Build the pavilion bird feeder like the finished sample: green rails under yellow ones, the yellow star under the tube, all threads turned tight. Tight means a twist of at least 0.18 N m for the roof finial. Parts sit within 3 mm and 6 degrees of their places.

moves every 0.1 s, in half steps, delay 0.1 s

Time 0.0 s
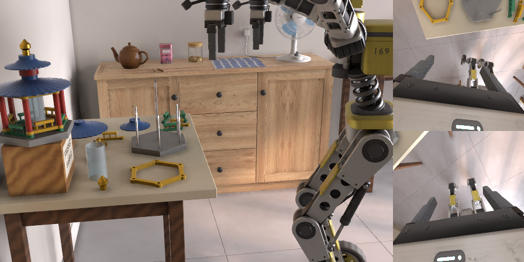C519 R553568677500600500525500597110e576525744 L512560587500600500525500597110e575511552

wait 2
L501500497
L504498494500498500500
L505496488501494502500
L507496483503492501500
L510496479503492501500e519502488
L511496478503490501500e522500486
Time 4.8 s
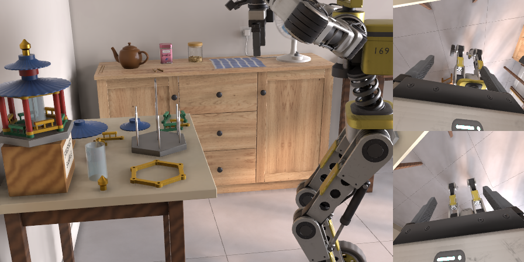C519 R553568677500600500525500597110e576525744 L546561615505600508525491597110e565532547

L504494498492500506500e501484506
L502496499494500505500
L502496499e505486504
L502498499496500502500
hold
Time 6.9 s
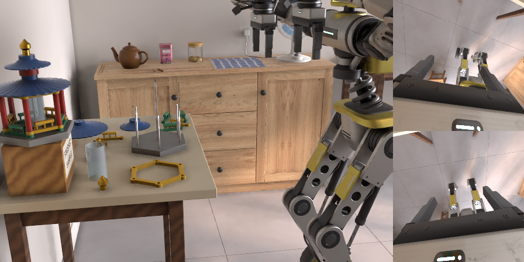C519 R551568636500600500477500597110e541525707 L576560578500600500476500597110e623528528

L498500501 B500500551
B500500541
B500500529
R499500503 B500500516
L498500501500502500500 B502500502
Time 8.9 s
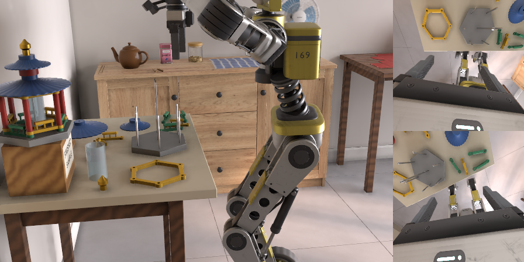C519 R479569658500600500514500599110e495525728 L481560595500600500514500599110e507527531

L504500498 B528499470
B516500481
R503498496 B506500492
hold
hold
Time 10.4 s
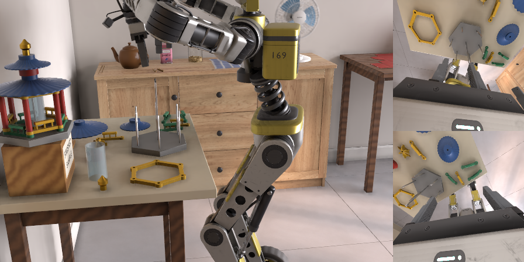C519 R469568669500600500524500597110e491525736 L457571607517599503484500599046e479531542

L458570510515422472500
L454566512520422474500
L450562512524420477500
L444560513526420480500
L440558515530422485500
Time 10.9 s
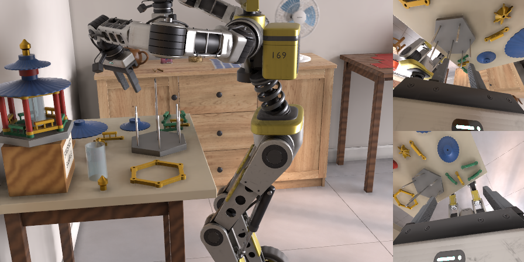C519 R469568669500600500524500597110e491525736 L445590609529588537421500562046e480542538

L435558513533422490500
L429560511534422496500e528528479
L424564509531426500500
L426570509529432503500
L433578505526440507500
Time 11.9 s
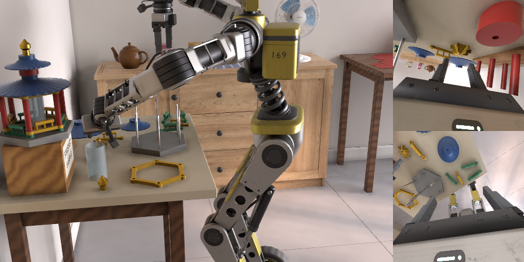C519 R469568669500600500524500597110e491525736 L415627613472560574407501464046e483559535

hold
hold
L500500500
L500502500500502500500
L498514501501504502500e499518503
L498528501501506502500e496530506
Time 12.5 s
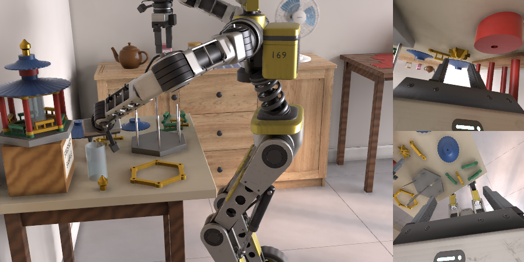C519 R469568669500600500524500597110e491525736 L415629613471560574407500464046e482560535

L501534502e494532510
L498530501500502500500e496528509
L500520500e498520505
L500510500500500500475e501512502
L500502500
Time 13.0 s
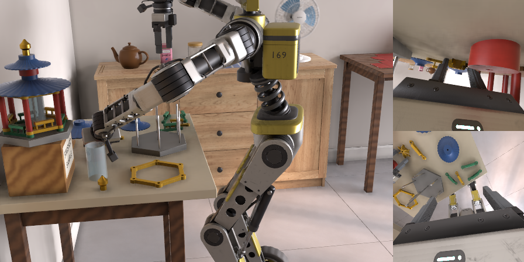C519 R469568669500600500524500597110e491525736 L415636613474560576406500467046e482567537

hold
hold
L500496500
L500484500
L501466502500502500500
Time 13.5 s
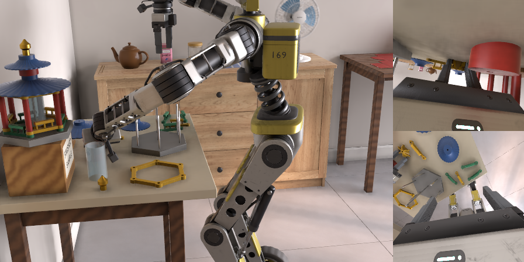C519 R469568669500600500524500597110e491525736 L415636613473560576406500467031e482567537

L508436507500510500500
L516410514500522500500
L532400528500540500500
L547402539500554500500
L559412546500566500500
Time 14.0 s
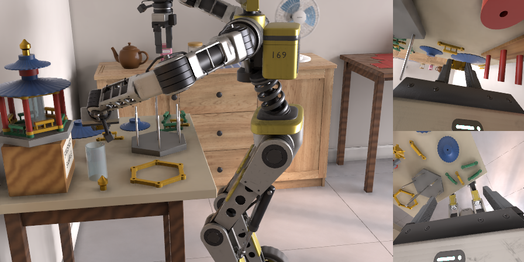C519 R469568669500600500524500597110e491525736 L419618616486560579401500483031e483561535

L566420547500574500500e455480534
L572428544500578500500
L573434537499578498500
L575436529501580497500
L575434520502580499500
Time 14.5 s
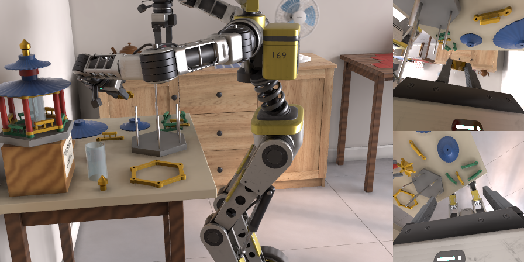C519 R469568669500600500524500597110e491525736 L437597628538561570412500548031e472556544

Re499500498 L574432505500580500500e457472558
L571428491499578498500
L562426473499572498500
L552428456499562498500
L538442447500542500500
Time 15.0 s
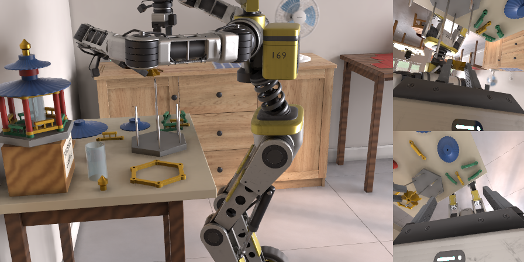C519 R469568669500600500524500597110e491525736 L456578628575560527467500594031e461550558

L526462449500524500500e512466485
L513490464499510498500e512470485
L505512484e508490489
L500514496500500500500
L499506498
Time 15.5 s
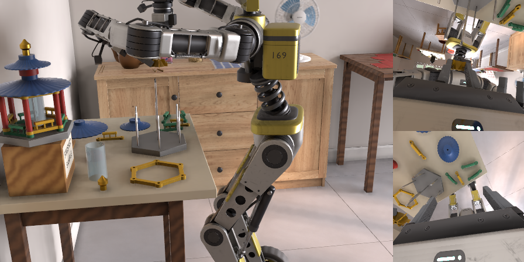C519 R469568669500600500524500597110e491525736 L462570617579560510488500599031e463544556

hold
hold
L489512501499500494500
L479526499499498489500e491506513
L479534497498498487500e488506517
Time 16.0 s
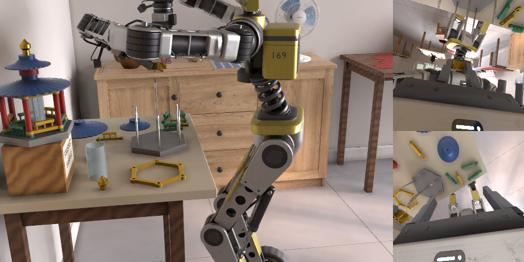C519 R469568669500600500524500597110e491525736 L461573617581558510488501599031e463544556

L481534498500498491500e491506513
L493528499e495504507
L502520499499500498500e500502500
L506514499
L506512499
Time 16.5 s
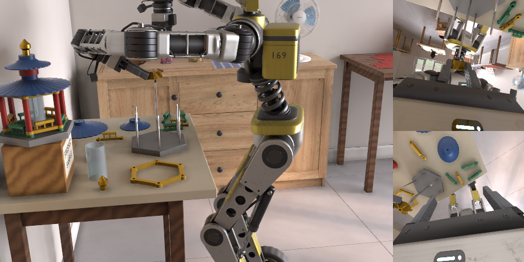C519 R469568669500600500524500597110e491525736 L458580617584553510487502599031e461546559

L503512501
L496512502
L496512500
L496512500501500502500
L497510499501500506500
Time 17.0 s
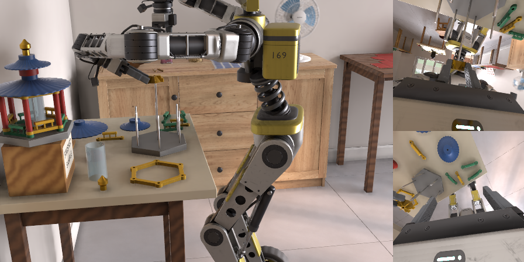C519 R469568669500600500524500597110e491525736 L459583617584553510487502599031e461547559

L500508500502500513500
L500506500500500513500
L502504499501498511500
hold
L500500500
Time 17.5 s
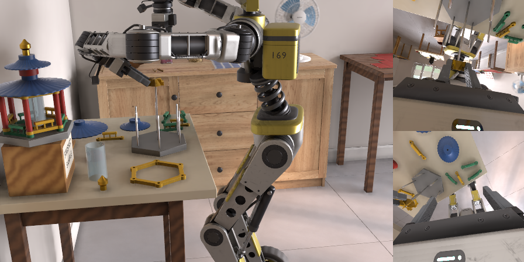C519 R469568669500600500524500597110e491525736 L459585617579560511486500599031e462547557

hold
hold
L500514500
L500532500
L500558500
L500580500
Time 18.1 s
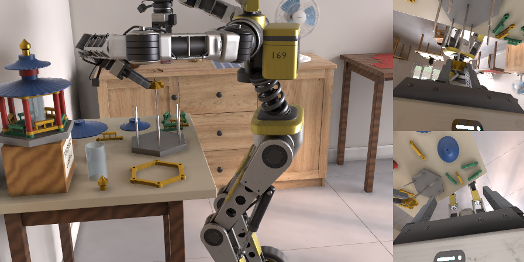C519 R469568669500600500524500597110e491525736 L459588617579560511486500599031e462548557

L500594500e492532511
L500600500
L500600500
L500598500
L500588500
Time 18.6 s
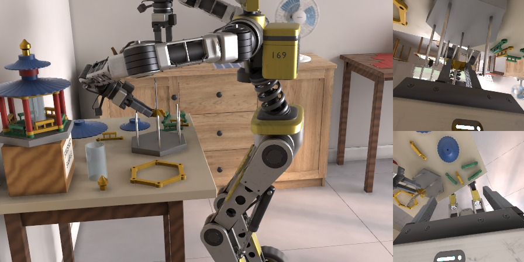C519 R469568669500600500524500597110e491525736 L459613617580560511486500599031e461558559

L500576500
L500554500e495520516
L500532500
L498516501
L500508500500500500510
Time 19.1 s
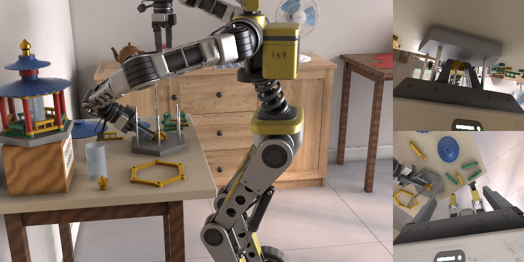C519 R469568669500600500524500597110e491525736 L459631617579560511486500599031e459566564

L500502500500500500506
hold
hold
hold
hold
R501494497500498500460 L490488498
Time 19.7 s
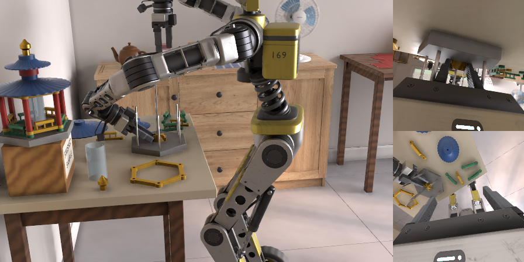C519 R469568669500600500524500597110e491525736 L459632617579560511486500599037e459566564

R501496493500496500460 L478476496
R503528487500490500460 L464462496
R504568482500482500460 L453450495499502503500
R505600475500472500460 L437434496497502513500
R507614470500466500488 L430424495497500520500
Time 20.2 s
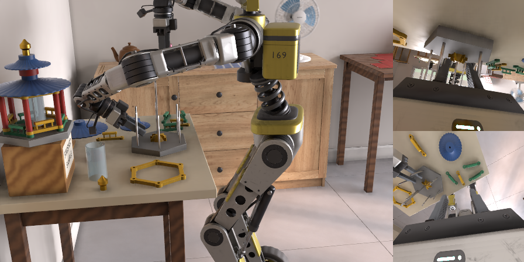C519 R469575666500600500516500599037e489528735 L451624616579561511487500599037e458563566

R508618467500462500500 L440424497497500526500e497446499
R508618467500458500500e477558473 L461434502495500530500e501444488
R509618469500462500500e479558472 L499450503495500534500e520452461
R507616474498468501500e485560474 L533462499495500538500e534458435
R504604482498480501500 L548458484496500540500e549456424
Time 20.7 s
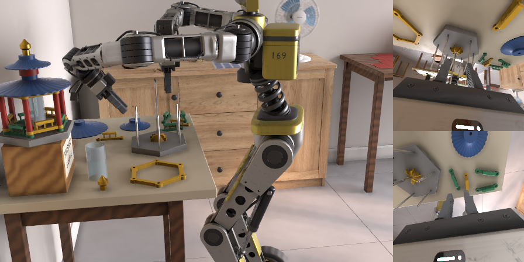C519 R471607658501600501481500598025e482545728 L440606616561579508487500599037e459550563

R503586492500490500500 L546448472496500536500
R501560497 L529442469496500527500
R499536498 L511440474497500517500
R498516501 L502454481497500508500
L501470488499500503500
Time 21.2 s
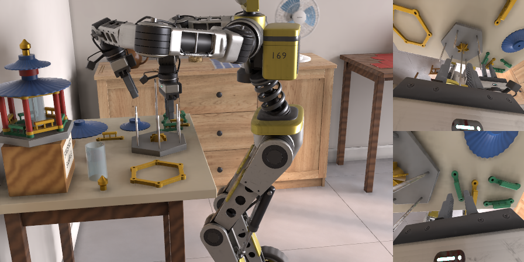C519 R472627655501600500471500596025e481556725 L449592609535594505487500599037e470541547

L500486496
hold
R500500500 L500500500
hold
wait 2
R500512500498498501500
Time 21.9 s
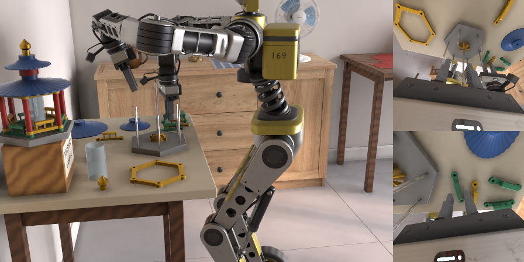C519 R472628655501600500471500596025e481556725 L449588608534594504487500599037e471540546

R500526500
R500530500
R500524500501500502500
R500514500
R500506500500500500474
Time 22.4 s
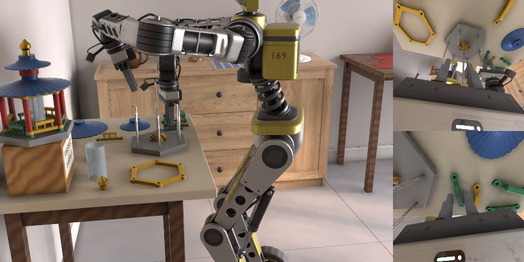C519 R472633655500600500470500596025e481559725 L449588608534594504487500599037e471540546

hold
R500502500
hold
R500498500
R500486500
R499468498
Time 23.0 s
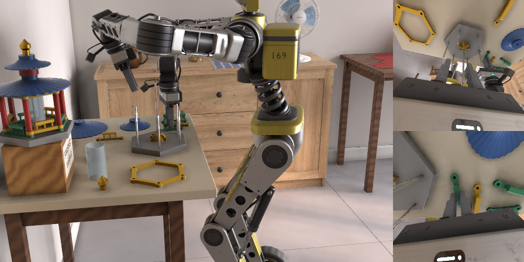C519 R472634655500600500470500596011e481560724 L449588608534594504487500599037e471540546

R495438496
R494412492500498500500
R486396482500490500500
R477394469502482499500
R467400454502476499500
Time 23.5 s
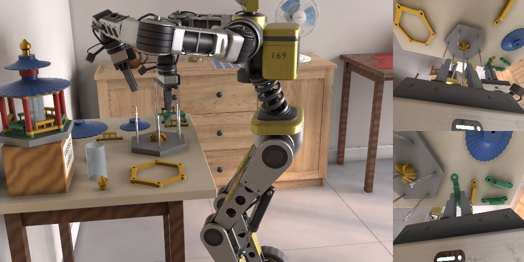C519 R470616653499600499468500595011e480550724 L449588608534594504487500599037e471540546

R458410440500470500500
R450430433500470500500
R449452430500472500500
R455488438500480500500
R465516453499488503500
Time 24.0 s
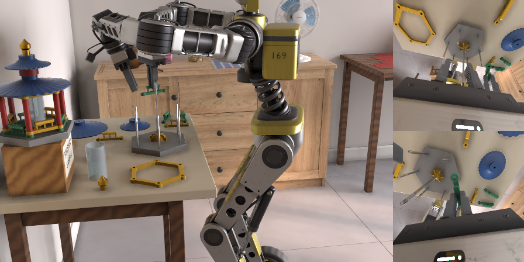C519 R459594637501600500445500583011e479541706 L449588608534594504487500599037e471540546

R479530477499494503500
R492526493
R497516499
hold
hold
